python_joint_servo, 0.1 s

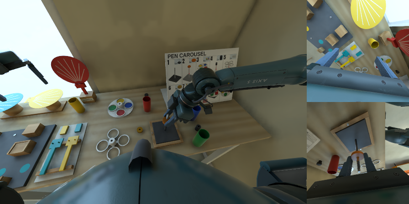R joints 106 50 -111 131 -85 52 -8, 340 -85 110, 4 41 -91, -100 8 -1, 35. L joints 118 72 -104 91 -81 102 -115, 438 436 233, 1 -1 -100, 71 -70 2, 110. Torso joints 323. Base. Head -5 47. Camera 109 -7 471, 68 -6 -73, -9 -100 0
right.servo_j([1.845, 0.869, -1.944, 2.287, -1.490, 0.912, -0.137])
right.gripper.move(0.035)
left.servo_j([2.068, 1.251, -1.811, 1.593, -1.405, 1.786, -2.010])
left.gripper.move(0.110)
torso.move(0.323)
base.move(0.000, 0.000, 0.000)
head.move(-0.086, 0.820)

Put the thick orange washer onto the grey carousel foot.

right.servo_j([1.759, 0.853, -1.990, 2.268, -1.611, 0.855, -0.114])
right.gripper.move(0.029)
head.move(-0.084, 0.819)
